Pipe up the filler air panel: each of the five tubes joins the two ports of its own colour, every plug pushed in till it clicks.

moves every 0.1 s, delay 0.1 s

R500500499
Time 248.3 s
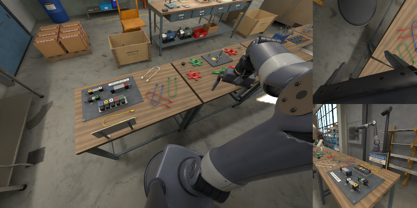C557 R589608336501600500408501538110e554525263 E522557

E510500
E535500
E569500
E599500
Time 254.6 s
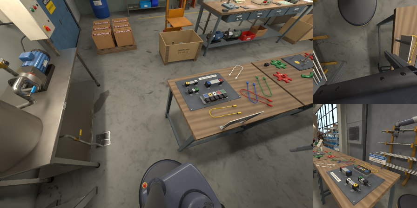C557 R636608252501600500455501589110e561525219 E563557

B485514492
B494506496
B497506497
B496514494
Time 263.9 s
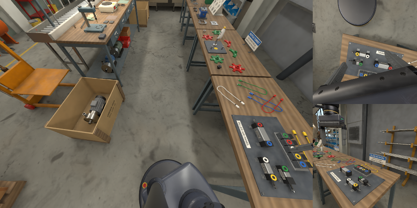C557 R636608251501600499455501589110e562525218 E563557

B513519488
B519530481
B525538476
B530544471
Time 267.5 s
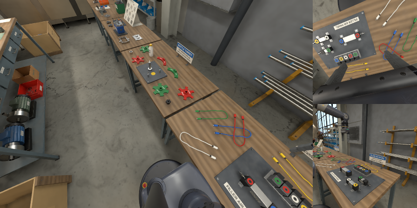C557 R635608252501600500455501589110e562525219 E563557

hold
E499500
E486498
E460495
E426491
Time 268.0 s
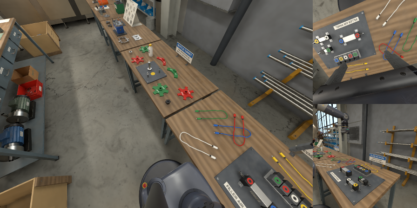C557 R635608256501600500452501588110e562525221 E561557

E395487
E373484
E362483
E365483
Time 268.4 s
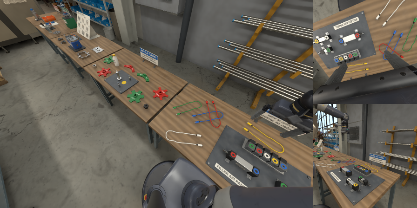C554 R610609312501600500419501558110e560527248 E535554

E381485
E410489
E446494
hold
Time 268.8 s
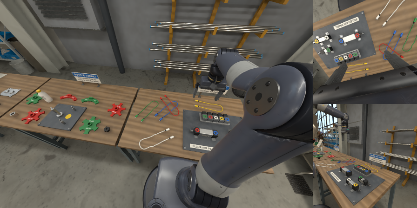C550 R558610354501600500401501513110e544528274 E507550

hold
hold
hold
hold
hold
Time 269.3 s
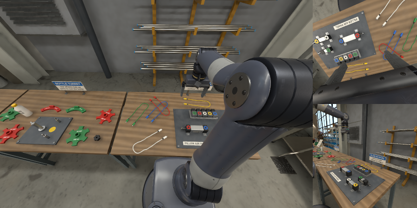C550 R551610357501600500400501507110e542528277 E504550

R494505500500497501460
R486512501500492501460
R477520503501482503460
R471525504501473505460
R468527504501467506460
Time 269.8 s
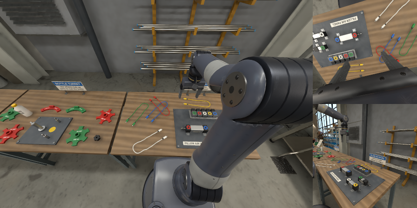C550 R545615358498600501400498493087e541528279 E504550

R467527503501464507460
R468526503501464508462
R469525503501464508500
R469524502501463508500
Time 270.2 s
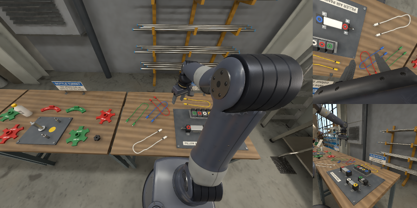C550 R529629360487599497422488438047e538532289 E504550

R470523501501463509500
R472524501501464510500
R473525501501464511500
R473525501500464512500
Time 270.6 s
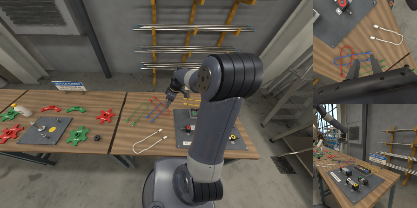C550 R516640361478597488469481407031e535537300 E504550

R474526501500464513500
R475526501500465514500
R474527501500466515500
R474529501501466516500
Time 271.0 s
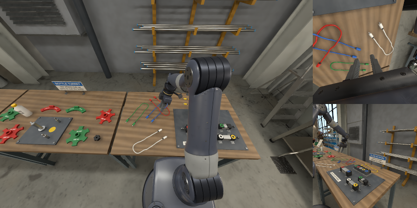C550 R504652362470591473526480405031e531547315 E504550

R475531501501467517500
R478532501502471517500
R483531501503476516500
R489525500503484511500
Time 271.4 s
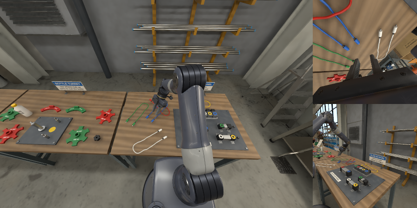C550 R493666362464584458569494428031e526561327 E504550

R494518499502493505500
R498509499
hold
R502499499500500500500
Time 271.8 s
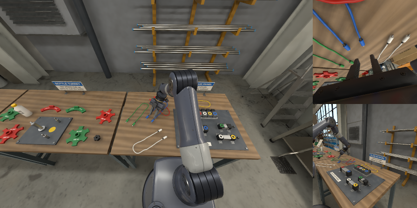C550 R491673363463582456577500436031e525565330 E504550

hold
R501500499
R500505499
R500512498
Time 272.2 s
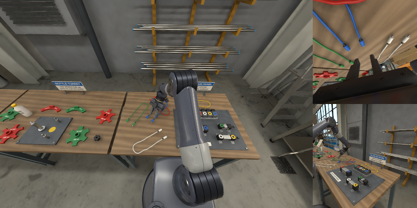C550 R491673363463582456577500436031e525566330 E504550

R501519497500499500500
R501522497501498499500
R501523498
R501521498
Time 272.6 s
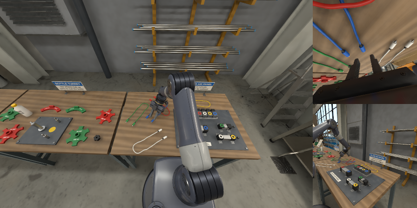C550 R491682362465582455578500438031e523572334 E504550

R501517499
R501514499
R500509499
R500506499
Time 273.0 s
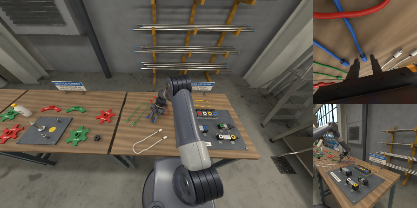C550 R491689362465582455578500437031e523576336 E504550

hold
hold
R501502499500500500468
hold
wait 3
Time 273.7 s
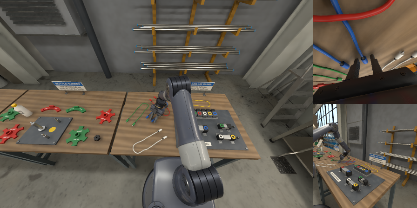C550 R491690362464582455578500437031e523577336 E504550

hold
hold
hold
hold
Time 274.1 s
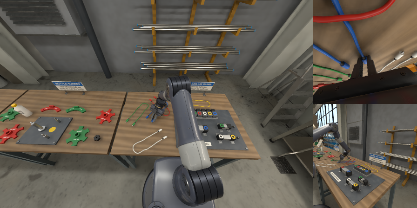C550 R491690362464582455578500437013e523576336 E504550

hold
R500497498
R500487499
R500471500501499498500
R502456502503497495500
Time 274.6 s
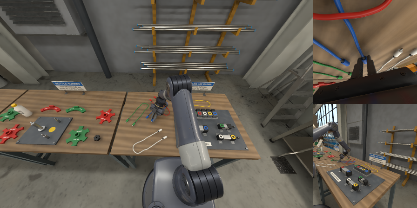C550 R491684362466583456578499438014e523572334 E504550

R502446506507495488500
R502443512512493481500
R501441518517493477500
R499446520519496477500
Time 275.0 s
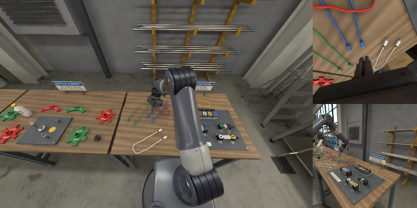C550 R492660367492595470582489444000e518555320 E504550

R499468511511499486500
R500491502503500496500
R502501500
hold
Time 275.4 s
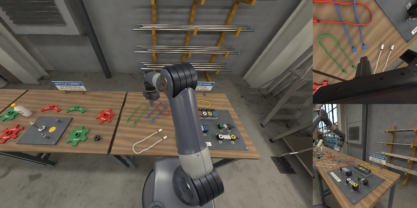C550 R491652371504598480581485443000e516551315 E504550

R501500498500500501532
R501511496500500504500
R501524493499501509500
R500538489495502517500
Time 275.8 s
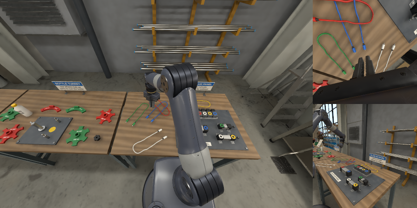C550 R491657369498598479581490443017e517552317 E504550

R499546486490504522500
R500546486486505520500
R500541487484505515500
R500534491487505510500
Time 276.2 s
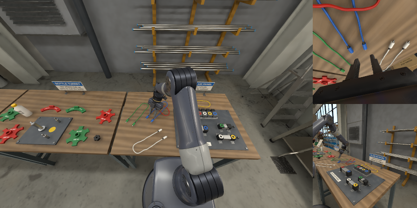C550 R490677363469587461579500438032e522565329 E504550

R500529495492503506500
R501524497497502503500
R501519498
R501513499
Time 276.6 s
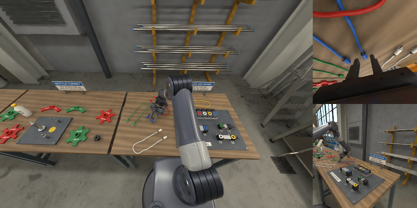C550 R490688362463582456576500436032e523575335 E504550

R500509499
R500504499
hold
hold
R500502499500500500468
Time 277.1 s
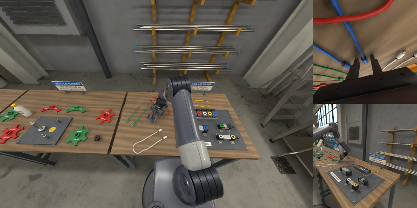C550 R490690362463582456576500435032e523576336 E504550

hold
hold
hold
hold
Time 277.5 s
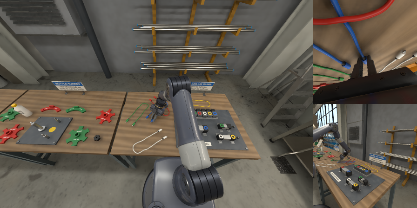C550 R490690363463582456576500436013e523577337 E504550

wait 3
R500493499
R500481499501499500500
R501463501503497496500
R502450503505496491500
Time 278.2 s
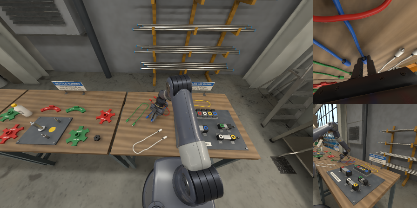C550 R490684362464583457577500436013e523570333 E504550

R502443507509494485500
R502439512514493479500
R501439514518494475500
R501438515522497474500
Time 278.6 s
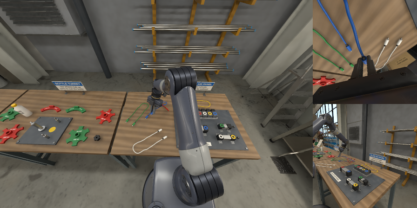C550 R491659367491595470581490442013e518553317 E504550

R500439515524501474500
R499439513524505475500
R500439512524507476500
R501438511525509477500
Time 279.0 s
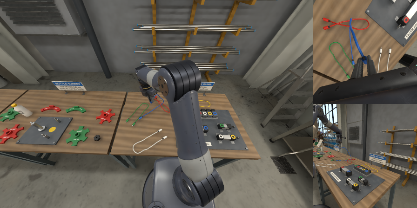C550 R491632373528596504573482434013e512543302 E504550

R503437511525511478500
R506434511526512479500
R511436510524512481500
R517442509521511483500
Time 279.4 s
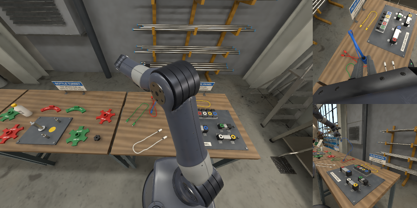C550 R492604378559575530555490417013e508541296 E504550

R528456508515508488500
R537471506510505492500
R543492501505504496500
R543512497502504499500
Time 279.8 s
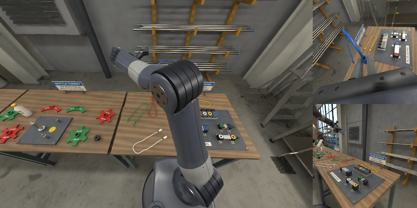C550 R505588381573558537545500411013e513538293 E504550

R538531491502507501500
R532544486502511503500
R528553483502514504500
R526557481502516503500
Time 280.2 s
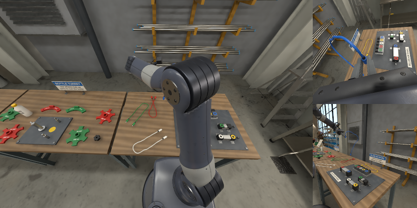C550 R520603377576559529533504406013e517537294 E504550

R524558480502517503500
R523558480501518502500
R522558479500519502500
R522558478499519501500
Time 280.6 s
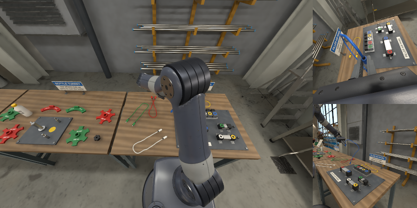C550 R530629369579561510507507400013e515544305 E504550

R524556478498519500500
R527554478498519500500
R538544479497519500500
R550531481496519500500
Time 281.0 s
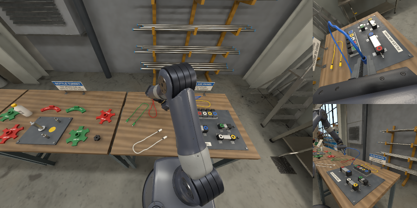C550 R542653359578561485478504403013e517555319 E504550

R557517485497519500500
R560508487498518499500
R562504489498517499500
R561504490498516499500
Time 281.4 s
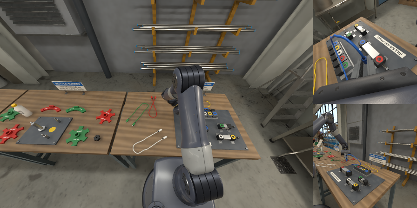C550 R567661353570559460451500413013e534559327 E504550

R556506491499514498500
R548509493500512498500
R532511495501507499500
R517512497501503500500
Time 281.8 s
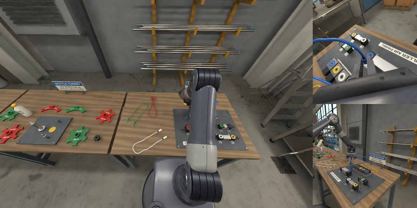C550 R590664350561558446434500425013e549565330 E504550

R507508499
hold
hold
hold
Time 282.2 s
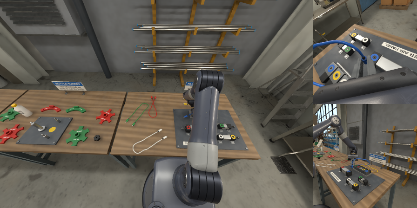C550 R593667350561558445433500426013e550566331 E504550

hold
hold
R500498498
hold
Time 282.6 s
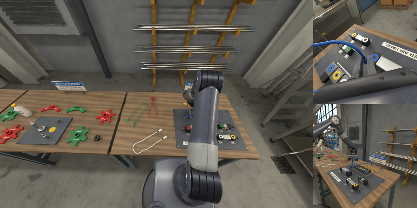C550 R593667350561558445433500426013e550566331 E504550

hold
hold
hold
hold
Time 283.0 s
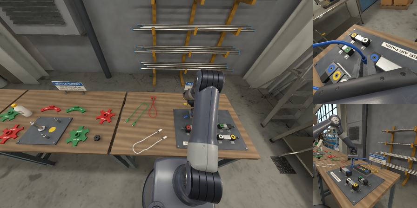C550 R592667350561558445433500426013e550566331 E504550

R500500494500500499500
R499501488499500499500
R499503484499500499500
R499504482499500499500
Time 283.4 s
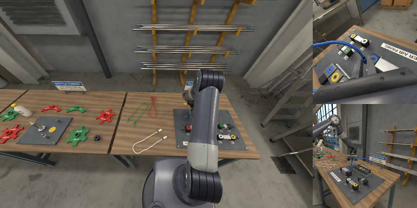C550 R592668346561557445433500426013e550565331 E504550

R499506484
R500507488500500499500
R500506493
R500505497
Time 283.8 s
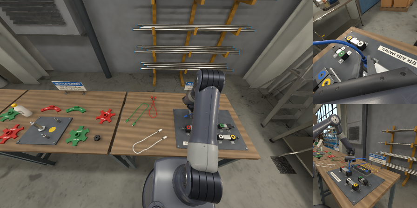C550 R592670341562555445433501426013e550566331 E504550

R500507499
R500508500
R500509500
R500512499
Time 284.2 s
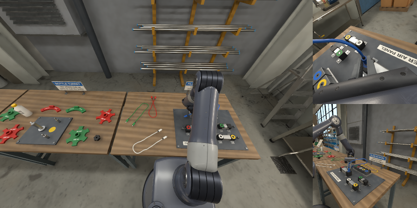C550 R592673341562555444433501426013e550568333 E504550

R501514499
R501516499
R501513499
R501512499
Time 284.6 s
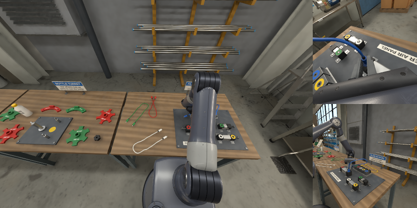C550 R592675341564553444433501426013e550571335 E504550

R501508499
R501504499
R501501499
R501499499
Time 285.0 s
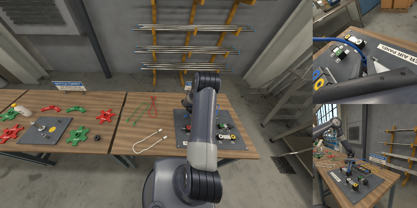C550 R592675341563554444433501426013e550569333 E504550

hold
hold
hold
R500499499500500500513
